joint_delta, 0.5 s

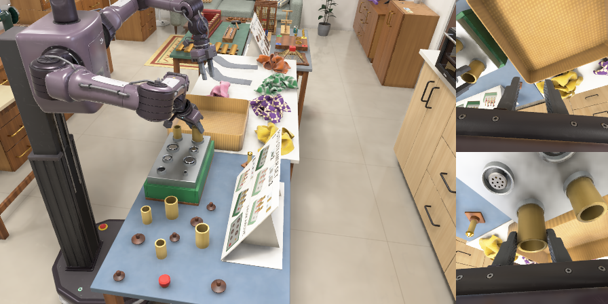R joints 86 18 -105 106 -49 -25 118, 443 95 172, 31 39 -87, -78 62 0, 44. L joints 123 70 -117 111 -74 12 90, 483 308 306, 20 -17 -96, 66 76 0, 36. Torso joints 799. Base. Camera 537 -1143 937, 2 81 -58, 100 -1 3

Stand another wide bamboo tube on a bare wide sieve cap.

R504502504504494502505511
